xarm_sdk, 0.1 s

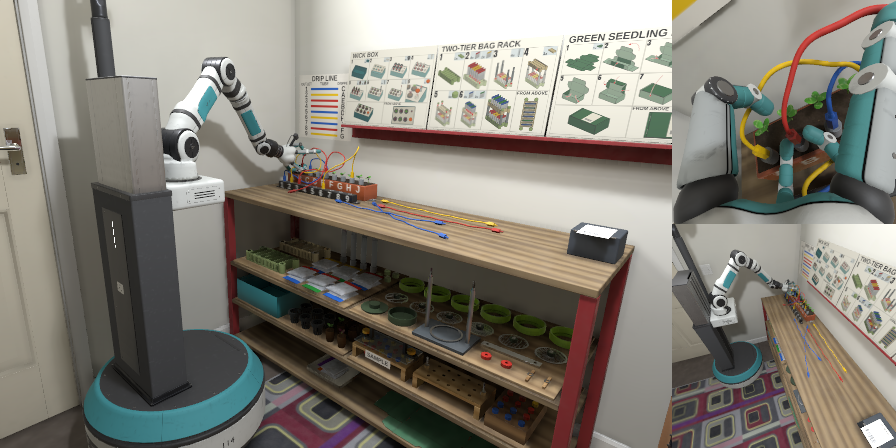R 804 193 907, 93 -10 -35, -36 -14 -92, 48, tips 0 -32 133, 112 -36 130, 19 25 133, -16 28 133, -113 -37 129. Base. Camera -622 -1312 1173, 71 65 -27, 68 -74 2
arm.set_servo_cartesian([803.7, 192.9, 907.3, -110.5, -9.8, -92.7])
arm.set_gripper_position(257)
arm.move_thumb(0.0, -31.7, 132.8)
arm.move_index(111.8, -36.3, 130.2)
arm.move_middle(18.9, 25.4, 133.0)
arm.move_ring(-15.9, 28.0, 132.9)
arm.move_little(-112.7, -36.9, 129.2)
base.move(0.0, 0.0, 0.0)

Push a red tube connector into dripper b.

arm.set_servo_cartesian([803.1, 191.6, 907.2, -111.3, -9.1, -93.1])
arm.move_thumb(0.0, -32.2, 132.1)
arm.move_index(113.0, -36.5, 128.9)
arm.move_middle(18.2, 26.3, 133.2)
arm.move_ring(-16.9, 26.0, 131.9)
arm.move_little(-113.3, -36.8, 128.6)
